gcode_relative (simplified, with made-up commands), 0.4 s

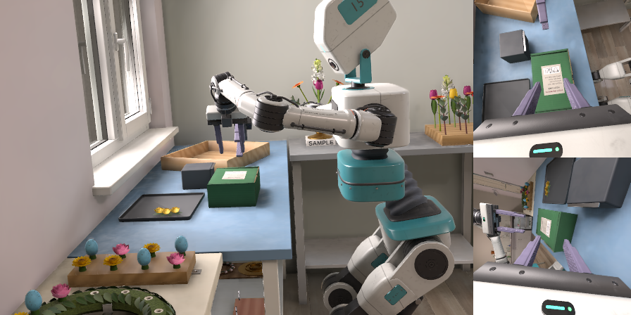R 480 -280 142, 2 88 -47, -1 -47 -88, 60. L 485 -54 180, -1 -47 -88, -100 2 0, 60. Base. Camera 311 1850 543, 8 -98 -20, -100 -7 -7

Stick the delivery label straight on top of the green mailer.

M2
